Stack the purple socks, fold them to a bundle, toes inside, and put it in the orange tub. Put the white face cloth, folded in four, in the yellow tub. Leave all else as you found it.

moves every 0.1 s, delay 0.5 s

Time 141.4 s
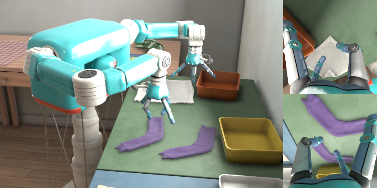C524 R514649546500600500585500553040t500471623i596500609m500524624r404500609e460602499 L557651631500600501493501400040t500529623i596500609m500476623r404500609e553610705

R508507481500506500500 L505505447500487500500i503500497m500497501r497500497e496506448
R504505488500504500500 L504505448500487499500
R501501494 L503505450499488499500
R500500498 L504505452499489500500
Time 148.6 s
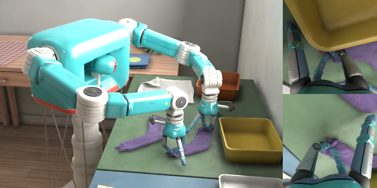C524 R528676528501600500595499530001t500493624i595500610m500507623r405500610e461617501 L564679569500600500541500409001t500506624i593500611m500492624r407500611e551622641

Rt500534471i495500504m500461455r504500503 Li495500503r504500503
R499501500i495500504r503500502 L500501501i496500503r503500502
R499497500i495500503r502500501 L500497501i494500504
R499490500500500501500r501500500 L499489501i494500504
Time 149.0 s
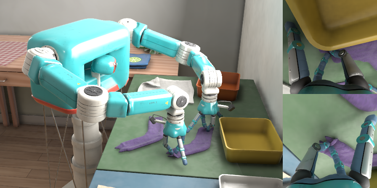C524 R529676528501600500595499531000t500491625i594500610m500504625r406500610e461617501 L564679569500600500541500409000t500507624i592500612m500493624r408500612e551622641

R500480501i497500502 L499480501i497500502r499500499
R498472501i495500503 L497472501i498500501
R495469502500500501500i495500503r497500498 L495469502500499500500
R490469503500499501500i497500502 L489469504500498500500
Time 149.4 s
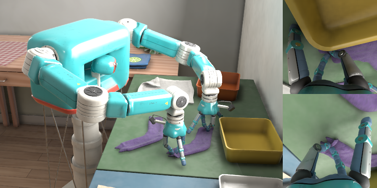C524 R528676528501600500595499531000t500493624i589500615m500506624r414500617e461617501 L564679569500600500541500409000t500506624i587500616m500493624r415500617e551622641

R485472505500497500500i498500501 L482472507500498500500i498500501
R477479506500496500500 L472480511500496500500i498500501
R470488508500494500500 L464488514500494500500i497500501
R467495509500493500500i499500500 L459495516500493500500
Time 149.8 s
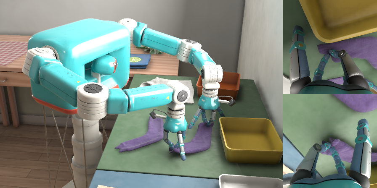C524 R528669528500600500595500531000t500493624i584500618m500506624r419500620e461613500 L564672570500600500541500409000t500506624i583500619m500493624r419500620e552618641

R466497510500493500500i498500501 L457497517500493500500i497500501
R465498510501493501500e481497487 L456498517501493501500i497500501e503499507
R464498510501493501500i497500501 L456499517501493501500e502498504
R466500510500493500500i498500501 L458502517500493500500i498500501e501501503
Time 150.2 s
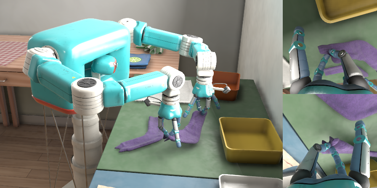C524 R522658529499600500594501534000t500493624i580500620m500506624r418500620e457608496 L556661572500600500545500411000t500506624i581500620m500493624r419500620e554614645

R470505510500494500500 L463506516500494500500e499508501
R474511510500496501500i499500500 L470512513500496501500
R478517509500497501500 L477518510500498501500
R482521508 L483522508501499500500
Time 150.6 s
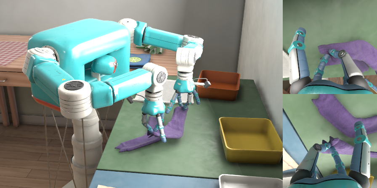C524 R507657533499600500590501544000t500494624i578500621m500506624r418500620e449607490 L538659579500600500554500416000t500506624i577500621m500493624r419500620e555615649

R486522507 L486523505501499500500
R490521504501500500500 L490521502
R492519502 L493519500
R494515500 L495515499
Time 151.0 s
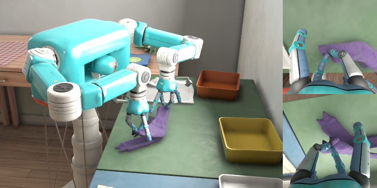C524 R494660537499600500586501552000t500494624i576500622m500506624r418500620e443608486 L522662586500600500561500421000t500506624i575500622m500493624r419500620e555618650

R497509500 L497509499
R499504500 L499504500
hold
hold
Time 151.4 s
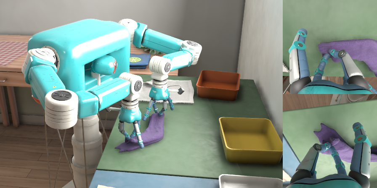C524 R488669540499600500585501553000t500494624i575500622m500506624r418500619e440614486 L516672588500600500562500422000t500506624i575500622m500493624r419500620e554624650

Rr497500498
R499500501499500499500t500528477i502500499m500464463r496500498 L499499501t500473477i503500499m500535465
R499501501t500508491i511500494m500485485r493500495 L499500501499500500500t500491490i510500494m500516485r491500494
R499501500500500499500t500485499i514500492m500514498r490500492 L498501503t500512499i515500491m500490498r486500490
